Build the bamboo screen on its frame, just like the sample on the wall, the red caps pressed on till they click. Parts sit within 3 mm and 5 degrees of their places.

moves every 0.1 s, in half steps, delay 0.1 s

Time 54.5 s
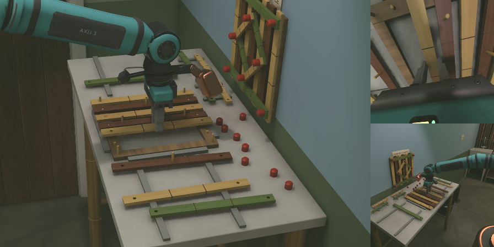C531 R489711585500600500471500596025

R498502499
hold
hold
hold
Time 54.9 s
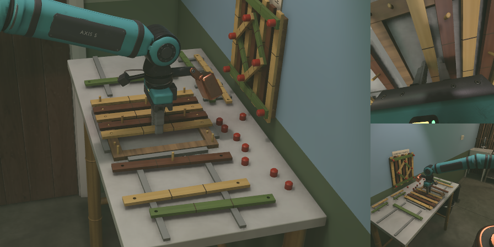C531 R489712585500600500471500596025

R497498501500500500510
R497498501500500500508
hold
hold
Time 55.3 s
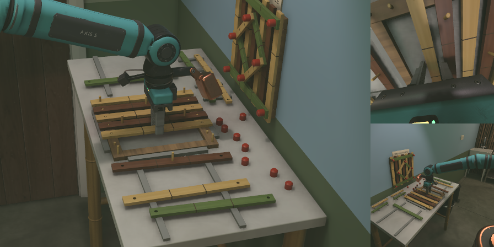C531 R489712585500600500471500596033

R498494499
R498482499
R498464499
R500442496
R503426483
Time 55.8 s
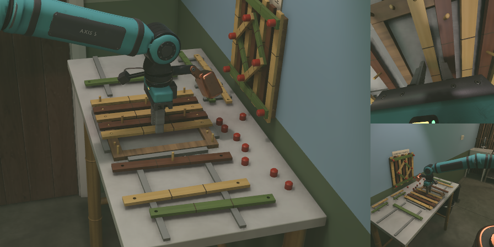C531 R489710585500600500471500596033

R511430456501502498500
R520446424500504500500
R529468404
R532486394498504499500
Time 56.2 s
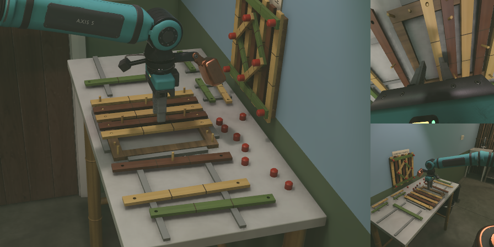C531 R491699579500600500472500596033

R532498392498504499500
R530504391498506499500
R527510405
R522516425500504500500
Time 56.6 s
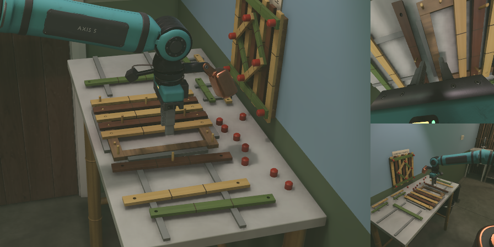C531 R497698561500600500475500597033

R512520454
R505520475
hold
hold
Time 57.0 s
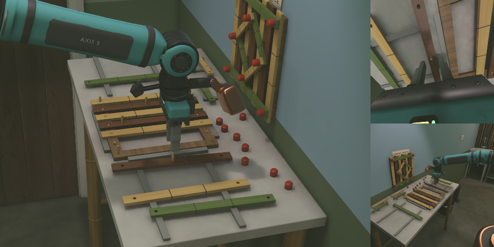C531 R500701551500600500476500597033

R498498499
hold
hold
R498512499
R498528499
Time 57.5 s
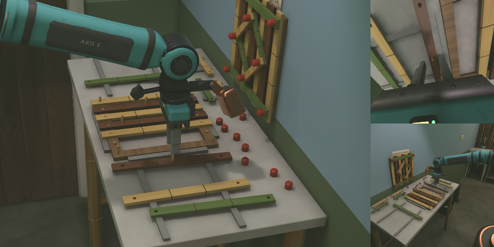C531 R500702550500600500477500597033

R497542501
R497544501
R497540501
R497532501
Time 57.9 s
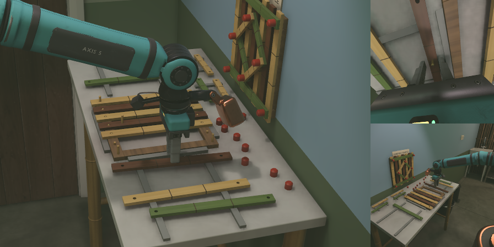C531 R500709550500600500477500597033

R498518499
hold
hold
hold
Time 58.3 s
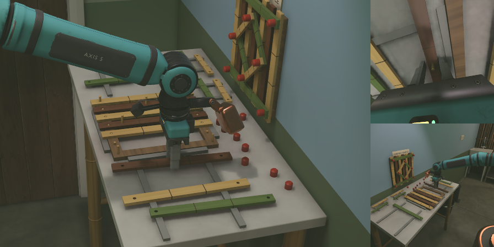C531 R500713550500600500477500597033

R497498501500500500467
hold
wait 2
R497494501
R497482501
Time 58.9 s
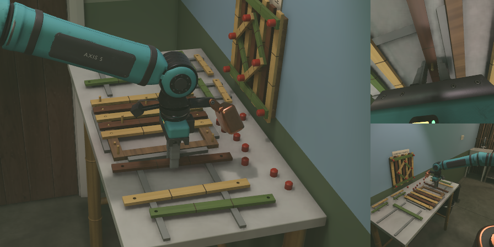C531 R500713550500600500477500597025

R499464502
R498438503
R495422513
R486424540499498497500
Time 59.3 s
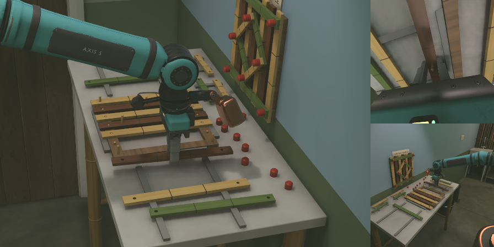C531 R500707550500600500477500597025

R476442571498496499500
R468466597500494500500
R465488607500492500500
R469506595
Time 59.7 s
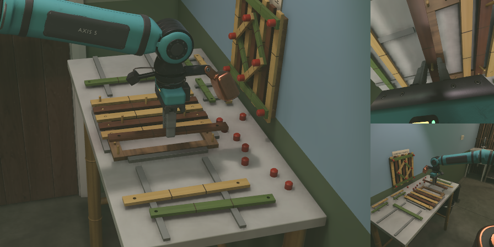C531 R496698562500600499474501597025

R475518576
R484522548502498501500
R490520526
R495512509
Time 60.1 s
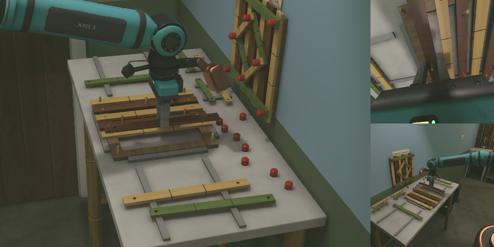C531 R493701575500600499472501596025

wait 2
R497498501
hold
R497500501
R497512501
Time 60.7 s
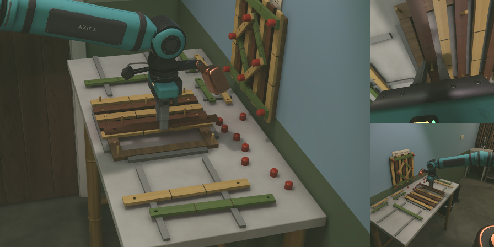C531 R493702575500600500472500596025

R497526501
R497534501
R498532499
R498526499
